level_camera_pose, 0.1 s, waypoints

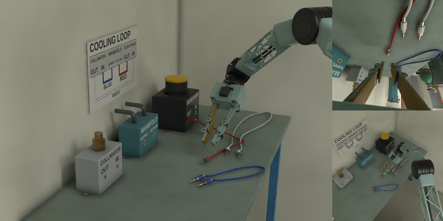R 175 699 1756, -39 62 -68, 86 -2 -51, 28. Base. Camera 787, 0 32 95, 100 -1 0
R544675689461562432586498449028 B500500500

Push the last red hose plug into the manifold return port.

R544676689461562432586498448028 B500500501
